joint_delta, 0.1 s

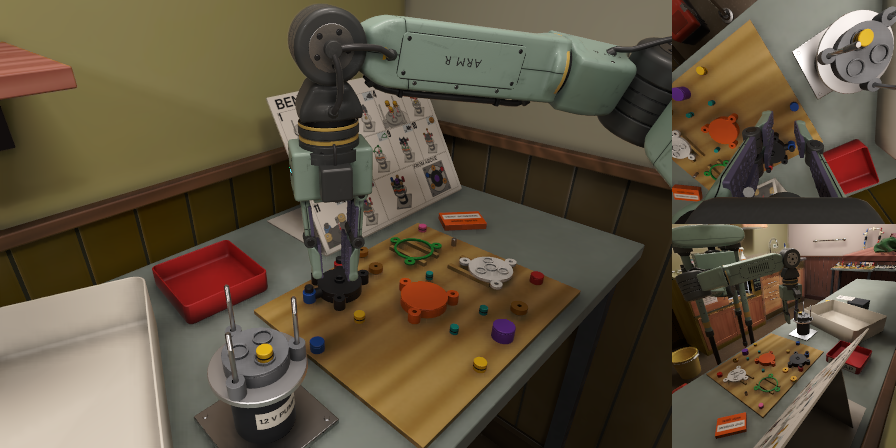R joints 31 103 -77 108 -74 99 90, 642 190 934, 0 0 -100, 19 98 0, 27. Torso joints 611. Base. Camera 200 349 1237, 83 -31 -47, -36 -93 -2

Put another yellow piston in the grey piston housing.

R537456472500449489324500 B500500500
